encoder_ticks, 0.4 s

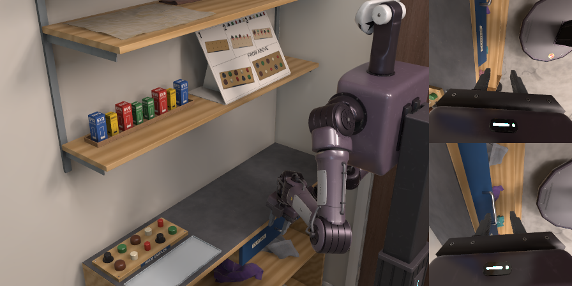R joints 5 37 -76 102 26 -59 145, 319 -86 804, 45 2 -89, -89 -3 -45, 42. L joints -27 30 -27 125 -11 -76 -38, 286 142 892, 21 0 -98, -98 -3 -21, 44. Torso joints 885. Base. Camera -543 1366 1966, 60 -66 -45, -74 -67 -1
2106,2464,1178,3209,2341,1380,3692,42,1736,2390,1739,3465,1918,1181,1619,44,885,0,0,2048

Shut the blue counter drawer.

2011,2535,1296,3343,2212,1305,3729,50,1693,2394,1762,3488,1910,1182,1616,49,886,0,0,2048
